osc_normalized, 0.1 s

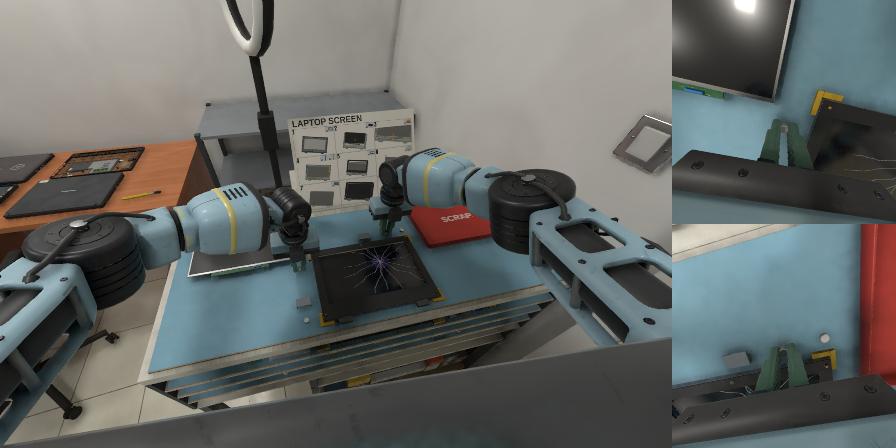R 608 -235 30, 0 0 -100, 8 -100 0, 11. L 513 31 29, 0 1 -100, 8 -100 -1, 11. Base. Head -8 45. Camera 103 -10 588, 70 -10 -71, -14 -99 0

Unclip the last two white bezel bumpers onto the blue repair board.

[0.000, -0.003, -0.015, 0.000, 0.000, 0.000, 1.00, 0.004, 0.002, -0.013, 0.000, 0.000, 0.000, 1.00, 0.000, 0.000, 0.000, 0.000, 0.000]
